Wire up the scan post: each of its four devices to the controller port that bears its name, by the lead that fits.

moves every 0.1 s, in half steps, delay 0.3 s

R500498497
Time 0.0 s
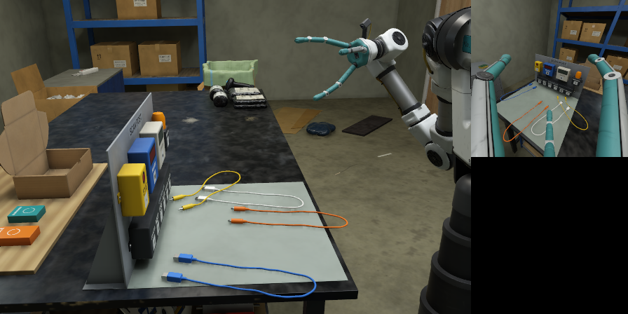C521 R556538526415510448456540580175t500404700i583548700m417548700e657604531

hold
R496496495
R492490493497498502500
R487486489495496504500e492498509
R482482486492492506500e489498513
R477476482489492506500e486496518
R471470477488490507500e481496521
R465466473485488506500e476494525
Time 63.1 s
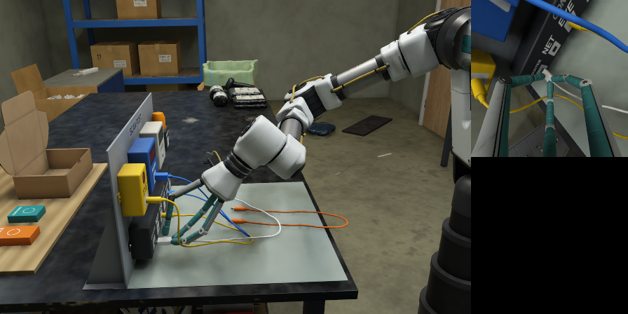C521 R464618441434575495575566505012t500482699i507508700m493507700e549565527

Ri490492496m512493496
hold
Ri491491496
hold
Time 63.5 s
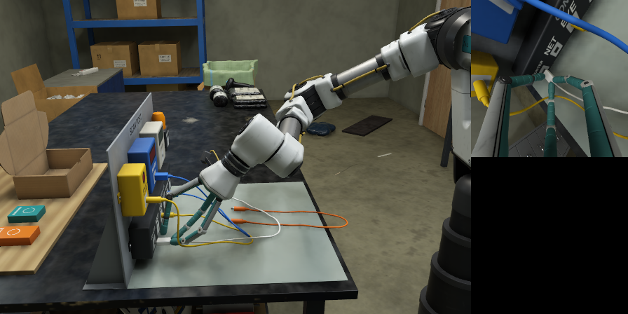C521 R463617441434575494575566505016t500482699i506512700m492510701e549565527

R488496501
R474492505
R458486506
R455482506
hold
R495498504
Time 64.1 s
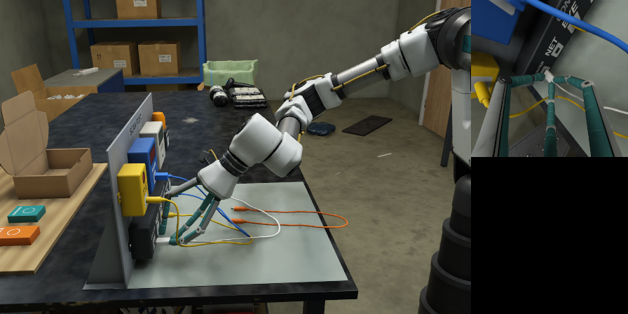C521 R462617441434575494575566505019t500482699i506514700m491512701e549564527

R521512502
R524514499
Ri492492497m514493495
R507500500i492501498m513499496
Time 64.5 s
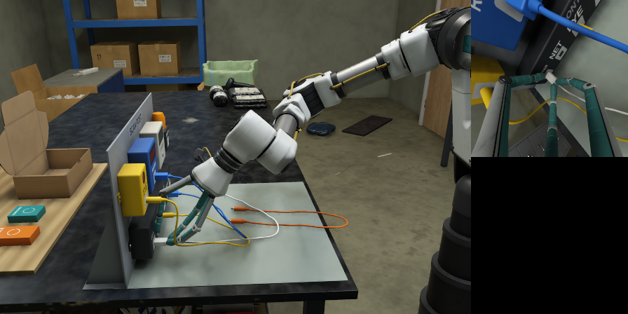C521 R460616441435576494576565505022t500482699i505517700m491515702e547563526

hold
R504500499500500500500
Ri505503500m497501500
Ri509505500m496503500
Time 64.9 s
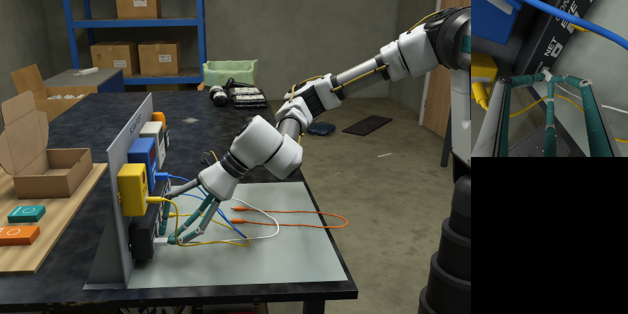C521 R462618441433574495574567505011t500482699i505507700m494507700e549565527

Ri513506500m494504500
R502498499i506503500m495505500
Ri498499500m499501500
Ri495495500m501498500
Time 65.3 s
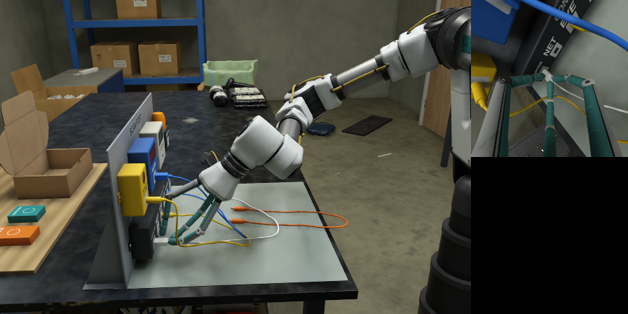C521 R462618441434575494574567504017t500482699i511511699m491508700e549565527

Rm501497499
Ri499496500m500497499
hold
hold
